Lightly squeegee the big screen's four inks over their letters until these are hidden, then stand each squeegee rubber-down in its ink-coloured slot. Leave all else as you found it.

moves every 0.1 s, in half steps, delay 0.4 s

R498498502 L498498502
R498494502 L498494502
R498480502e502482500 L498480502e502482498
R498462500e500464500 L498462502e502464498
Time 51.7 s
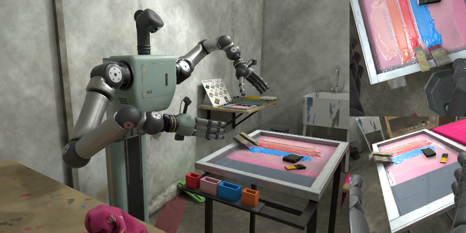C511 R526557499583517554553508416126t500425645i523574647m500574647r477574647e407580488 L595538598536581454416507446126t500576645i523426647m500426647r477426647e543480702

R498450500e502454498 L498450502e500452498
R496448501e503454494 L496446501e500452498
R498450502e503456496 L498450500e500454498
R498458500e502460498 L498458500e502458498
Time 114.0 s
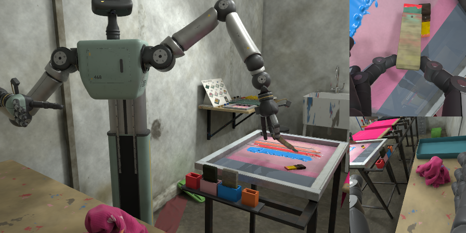C511 R383540484589517459457508410126t500425645i523574647m500574647r477574647e309562579 L598576524520594471492472404024t500523644i523422645m500481646r477422645e552445577

L418482461492478531500
L420484465492480531500
L420482467494482533500
L420482467496484534500
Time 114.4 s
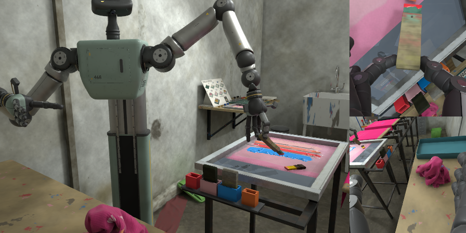C511 R383539485590517459457508410126t500425645i523574647m500574647r477574647e309562579 L579572510511593465520463409024t500523644i523422645m500481646r477422645e552444580

L419484471496484534500
L417482473497484534500
L417482475499484534500
L413482474499484534500
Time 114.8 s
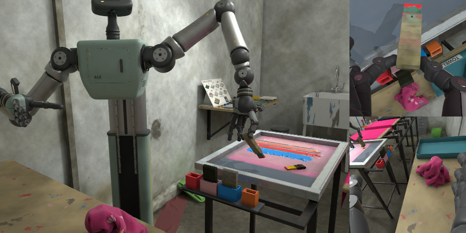C511 R383540484590517459457508410126t500425645i523574647m500574647r477574647e309562579 L563569503498592460540465415024t500523644i523422645m500481646r477422645e553446582

L408482476499482534500
L404486477501482534500
L408508480504484531500
L414534482504486527500
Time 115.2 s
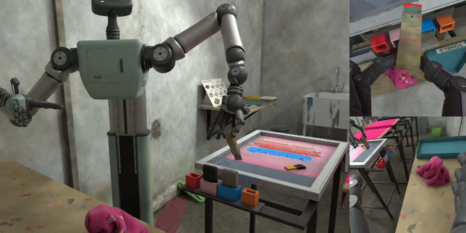C511 R383540485590517459457508410126t500425645i523574647m500574647r477574647e309562579 L543565495477587457560477423024t500523644i523422645m500481646r477422645e556450584

L437544488502488518500
L461540493501492510500
L480522499
hold
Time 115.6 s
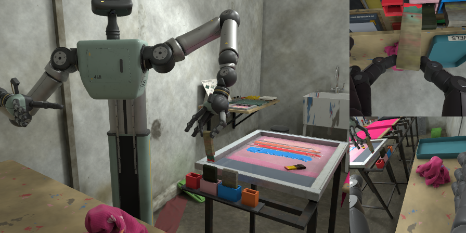C511 R383539485590517459457508410126t500425645i523574647m500574647r477574647e309562579 L523563489463580454573495432024t500523644i523422645m500481646r477422645e560458582

L497498504500500500500
hold
L500500502
L502508502
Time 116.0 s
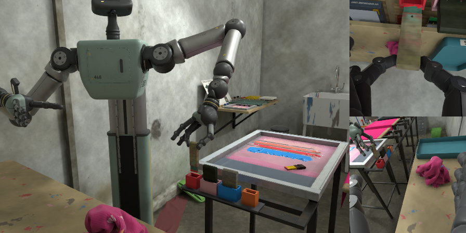C511 R383540484589517459457508410126t500425645i523574647m500574647r477574647e309562579 L513571486458577452577503436024t500523644i523422645m500481646r477422645e564467577

L500518502
L500522502498500502500
L500522502
L500530502
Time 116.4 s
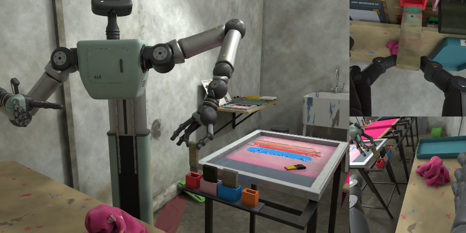C511 R383540485590517459457508410126t500425645i523574647m500574647r477574647e309562579 L513571487458577452577503437024t500523644i523422645m500481646r477422645e564467577

L500538502
L500536502
L499528504500500498500
L498514502
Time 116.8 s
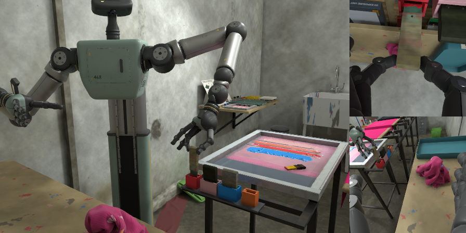C511 R383540484590517459457508410126t500425645i523574647m500574647r477574647e309562579 L513576487457577452577503437024t500523644i523422645m500481646r477422645e565470575

hold
hold
hold
hold
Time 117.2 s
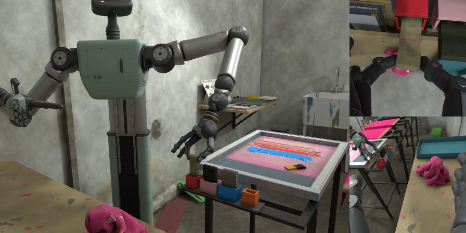C511 R383540484589517459457508410126t500425645i523574647m500574647r477574647e309562579 L513583486457577452577503436024t500523644i523422645m500481646r477422645e567476572

hold
L500496502
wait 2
L498498502
hold
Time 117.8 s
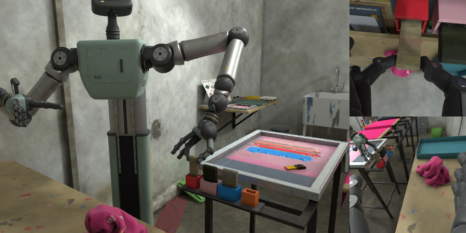C511 R383540485590517459457508410126t500425645i523574647m500574647r477574647e309562579 L513585486458577452577503436024t500523644i523422645m500481646r477422645e567476572

Lt500482493m500528488
Lt500494498m500510497
Lt500501500m500500501
Lm500499500
Lt500501500
Lm500500499
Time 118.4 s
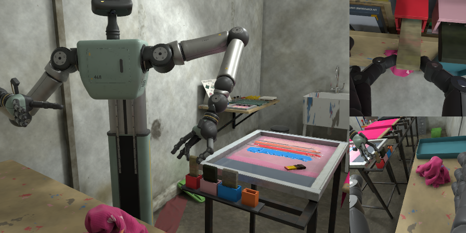C511 R383540484590517459457508410126t500425645i523574647m500574647r477574647e309562579 L513584486458577452577503436024t500523644i523422645m500480646r477422645e567476572

Lt500502500m500499499
Lt500503500
Lm500499500
Lt500501500i500495498m500498500r500495498
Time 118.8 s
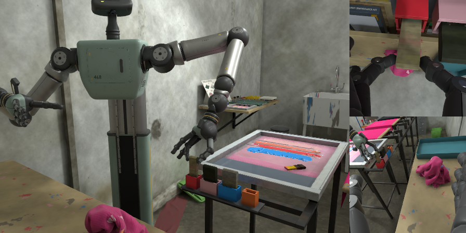C511 R383540485590517459457508410126t500425645i523574647m500574647r477574647e309562579 L513584486458577452577503436029t500525644i523422645m500478647r477422645e567476572

Li500487493m500497500r500486492
Li500486492r500483491
Li500487492r500484490
Li500488491r500488492
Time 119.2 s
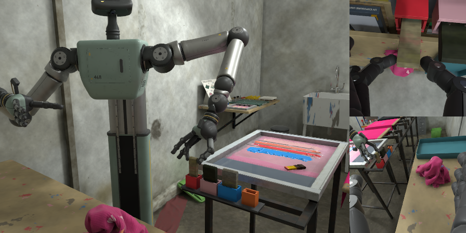C511 R383540485590517459457508410126t500425645i523574647m500574647r477574647e309562579 L513584486458577452577503436032t500527644i523422645m500477646r477422645e567476572

Lt500500501i500490493
Li500492494
Lr500497497
hold
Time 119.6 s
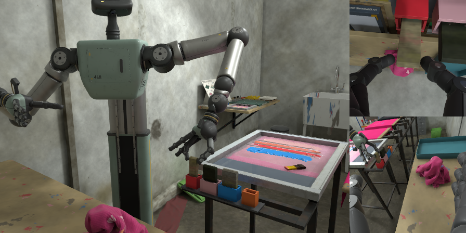C511 R383540485590517459457508410126t500425645i523574647m500574647r477574647e309562579 L513584486458577452577503436035t500527644i523407637m500474646r477403634e567476572

Lr500498498
hold
hold
hold
hold
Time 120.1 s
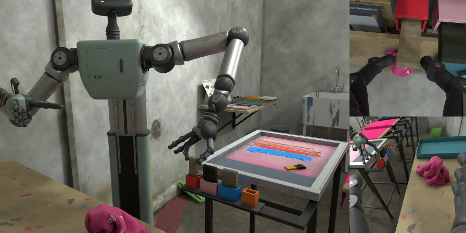C511 R383540485590517459457508410126t500425645i523574647m500574647r477574647e309562579 L513584486458577452577503436035t500527645i523398629m500474646r477399630e567476572

L500480502
L500460502
L500436502
L499422504
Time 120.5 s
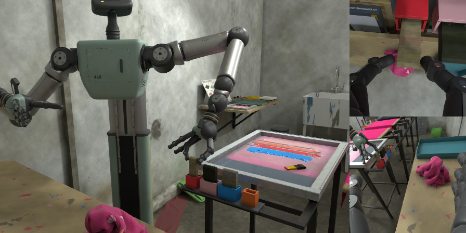C511 R383540485590517459457508410126t500425645i523574647m500574647r477574647e309562579 L513584486458577452577503436035t500527645i523398629m500474646r477398629e567476572

L497426504
L498442502
L500468502
L500488502
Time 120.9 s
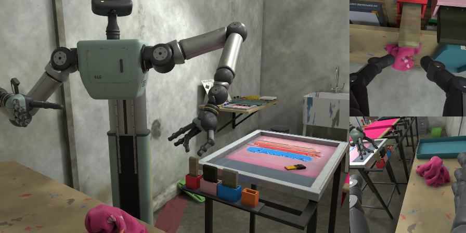C511 R383540484590517459457508410126t500425645i523574647m500574647r477574647e309562579 L513577486458577452577503437035t500527645i523398629m500474646r477398629e565471575

hold
hold
hold
hold
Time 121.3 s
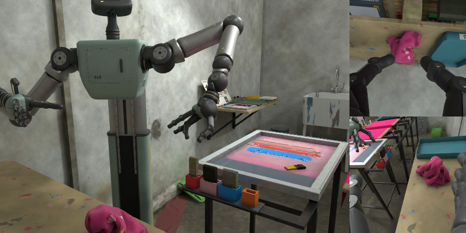C511 R382540485590517459457508410126t500425645i523574647m500574647r477574647e309562579 L513564487458577452577503437035t500527645i523398629m500474646r477398629e562463580

hold
B502504500
B508515500
B516528500
B521537500
B520537501
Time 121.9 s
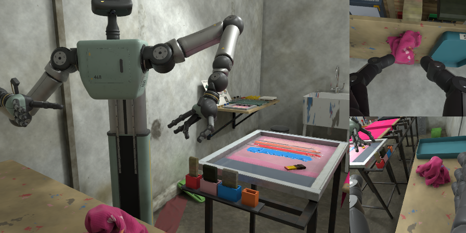C511 R383540485590517459457508410126t500425645i523574647m500574647r477574647e309562579 L513564487458577452577503436035t500527645i523398629m500474646r477398629e562463580

B515527501
B506511500
hold
hold
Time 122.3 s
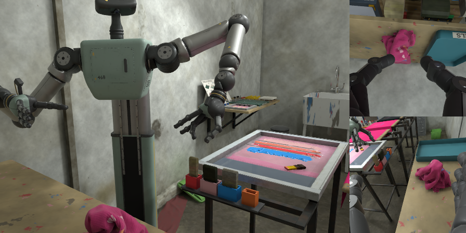C511 R391539478590517459457508410126t500425645i523574647m500574647r477574647e319562572 L521564480458577452577502436035t500527645i523398629m500474646r477398629e572463573

L493494505
hold
hold
hold
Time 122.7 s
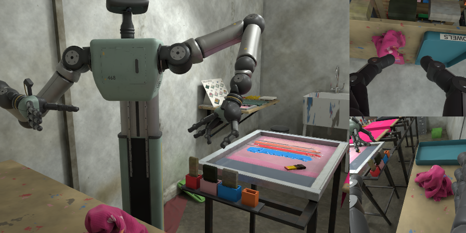C511 R400540472590518459457508410126t500425645i523574647m500574647r477574647e325562568 L530565474457577452577503436035t500527645i523398629m500474646r477398629e578462569

hold
hold
hold
hold
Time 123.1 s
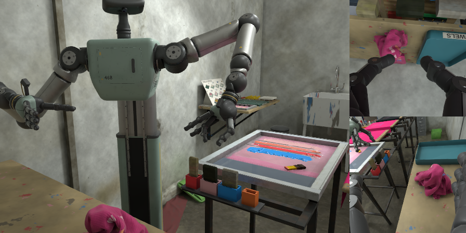C511 R398540473590517459457508410126t500425645i523574647m500574647r477574647e325562567 L528564475458577452577502436035t500527645i523398629m500474646r477398629e578463568

Le494486487
L502500500e485466476
Le480460469
Le478458467
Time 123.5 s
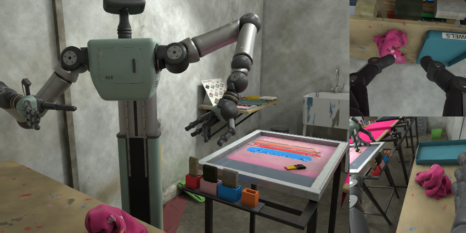C511 R398539473590517459457508410126t500425645i523574647m500574647r477574647e325562567 L528564475458577452577503436035t500527645i523398629m500474646r477398629e578463569

Le474458464
Le473462462
R500498502 Le471462460
Le470464456
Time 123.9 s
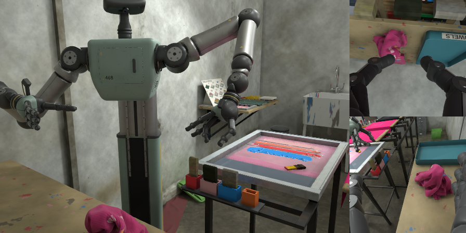C511 R399540473590517459457508410126t500425645i523574647m500574647r477574647e325562567 L529564475458577452577503436035t500527645i523398629m500474646r477398629e576457564

Le468466453
Le466470453
Le467476457
hold
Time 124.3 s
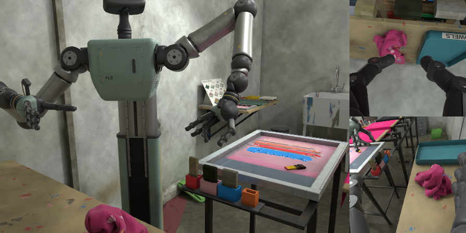C511 R399539473590517459457508410126t500425645i523574647m500574647r477574647e325562567 L529564475458577452577503436035t500527645i523398629m500474646r477398629e570448556

hold
hold
hold
hold
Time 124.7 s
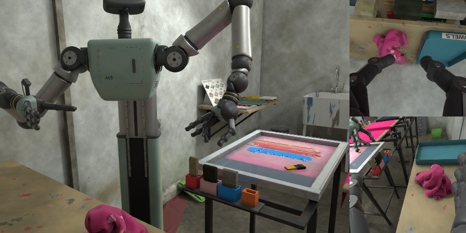C511 R399540473590517459457508410126t500425645i523574647m500574647r477574647e325562567 L529564475458577452577503436035t500527645i523398629m500474646r477398629e562442547

L522502503500504498500t500501500m500499501e499500494
L546508504501508494500e499502492
L572514508503512490500e503506492
L589516510504514488500e505508491
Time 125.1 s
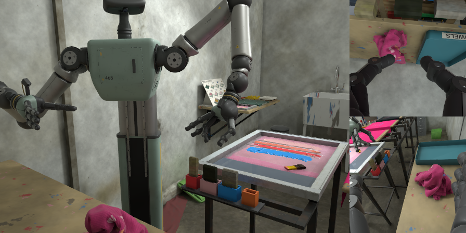C511 R399539473590517459457508410126t500425645i523574647m500574647r477574647e325562567 L529564475458577452577503436035t500527645i523398629m500474646r477398629e562441546

L601518512502516486500e504510486
L601522515502518484500e504514482
L599522517502518482500e507516481
L600522521505518480500
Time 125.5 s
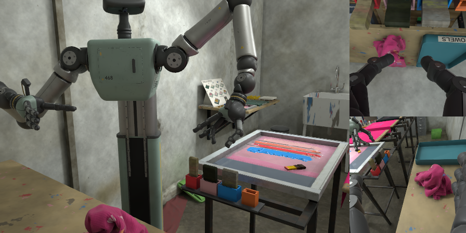C511 R398540473590517459457508410126t500425645i523574647m500574647r477574647e325562567 L538566476458579455573501432037t500528645i523398629m500473647r477398629e562442545

L596522523504518484500
L597522527506520487500
L597524529506522489500
L596524533507524493500
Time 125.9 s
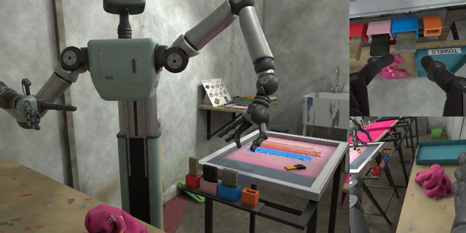C511 R399539473590517459457508410126t500425645i523574647m500574647r477574647e325562567 L560571479462585462564494423037t500528645i523398629m500473647r477398629e563444542

L596526537506526497500
L594526539508526501500
L591528542508528503500
L589528546507530505500
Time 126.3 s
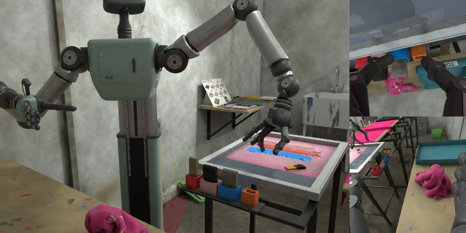C511 R399539473590517459457508410126t500425645i523574647m500574647r477574647e325562567 L581577484466590471550492414037t500528645i523398629m500473647r477398629e567451539

L584526550507530505500
L580526549505528505500
L563520543504522503500
L544514534504516499500
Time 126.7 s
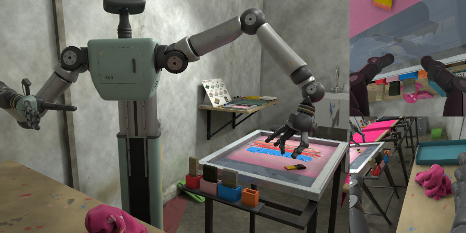C511 R399539473590517459457508410126t500425645i523574647m500574647r477574647e325562567 L599582492462591483534496406037t500528645i523398629m500473647r477398629e574465537

L522504519
L505498509
L498496502
hold
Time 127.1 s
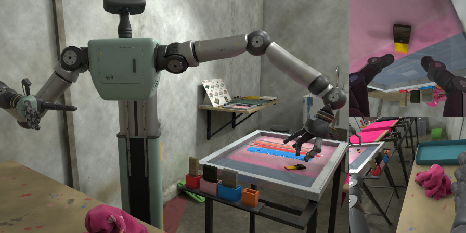C511 R399539473590517459457508410126t500425645i523574647m500574647r477574647e325562567 L619589503455589497512502401037t500528645i523398629m500473647r477398629e580485539

L498500502
L492514501
L486528502
L484532502
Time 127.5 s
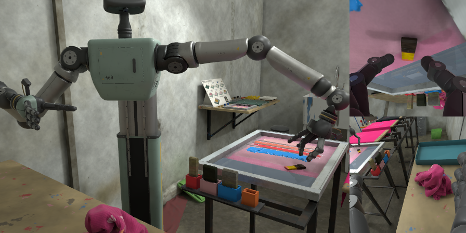C511 R399539473590517459457508410126t500425645i523574647m500574647r477574647e325562567 L622590506456590500508504400037t500528645i523398629m500473647r477398629e580488539

L486528500
L488526502
L492524503
L494514503
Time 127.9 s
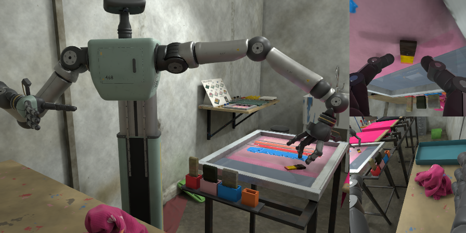C511 R399539473590517459457508410126t500425645i523574647m500574647r477574647e325562567 L620593505456590500508504400037t500528645i523398629m500473647r477398629e580489538

L495508505500500500500t500499500m500503499
Lt500495501m500506500
Lt500492501
Lt500497501m500505500
